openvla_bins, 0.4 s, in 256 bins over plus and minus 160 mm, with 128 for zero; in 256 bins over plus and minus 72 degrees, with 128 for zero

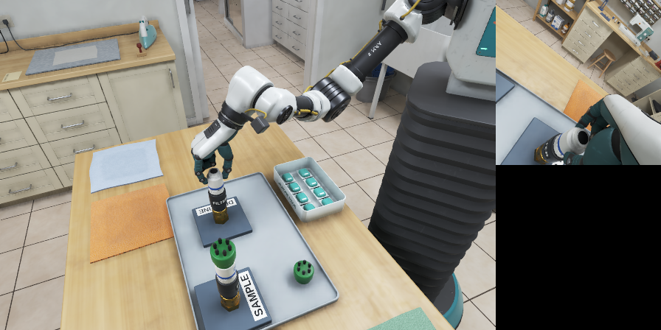R -78 28 735, 5 77 63, -94 25 -24, 18, tips 15 24 124, 15 69 126, 6 43 66, -10 41 58, -21 40 53. Base. Camera 656, -5 -77 -64

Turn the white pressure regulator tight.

128 128 128 132 192 181 7 128 128 128 128 128 128 128 129 128 128 129 127 128 129 128 128 128 128
